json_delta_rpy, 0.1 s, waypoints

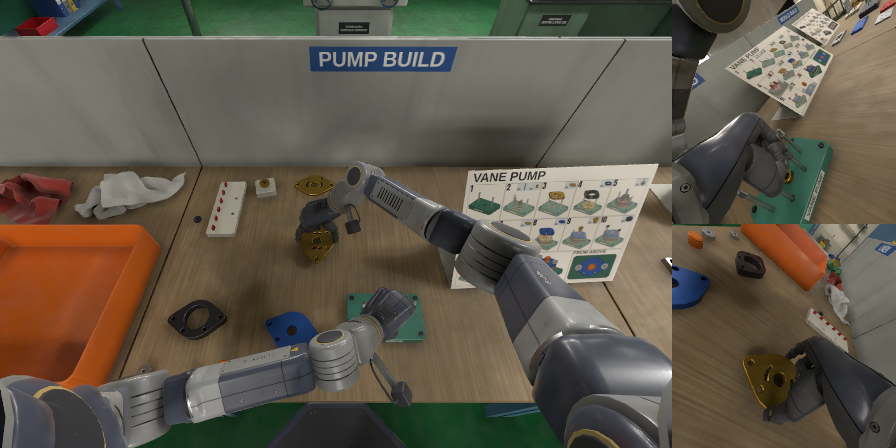R 555 52 41, 0 0 -100, 0 100 0, 58, tips 15 -2 124, 15 96 126, 7 45 62, -10 42 56, -22 41 51. L 327 -135 76, 24 -25 -94, -66 66 -35, 0, tips 21 -44 80, 17 -46 124, 6 -44 75, -10 -40 66, -22 -39 60. Base. Head 0 53. Camera 106 1 706, 60 0 -80, 0 -100 0

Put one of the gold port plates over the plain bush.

{"right": {"position": {"x": 0.6, "y": -0.2, "z": 1.9}, "grip": 0.44, "thumb": {"thumb_x": 1.0, "thumb_y": 29.0, "thumb_z": -0.3}, "index": {"index_x": 2.1, "index_y": -28.3, "index_z": 0.9}, "middle": {"middle_x": 0.0, "middle_y": -0.8, "middle_z": 0.6}, "ring": {"ring_x": -0.1, "ring_y": 0.2, "ring_z": -0.1}, "little": {"little_x": 0.5, "little_y": 0.2, "little_z": 0.7}}, "left": {"position": {"x": 1.8, "y": 1.6, "z": -16.4}, "rotation": {"roll": 1.1, "pitch": 0.4, "yaw": 0.2}, "thumb": {"thumb_x": 0.6, "thumb_y": 0.5, "thumb_z": -0.2}, "index": {"index_x": -1.0, "index_y": -1.9, "index_z": 0.8}, "middle": {"middle_x": -0.1, "middle_y": 0.7, "middle_z": 0.0}, "ring": {"ring_x": 0.0, "ring_y": 0.0, "ring_z": -0.3}, "little": {"little_x": 0.3, "little_y": -0.2, "little_z": 0.4}}, "base": {"forward": 0.7, "left": 0.0, "turn_left": 0.0}, "head": {"pan": 0.4, "tilt": -0.1}}
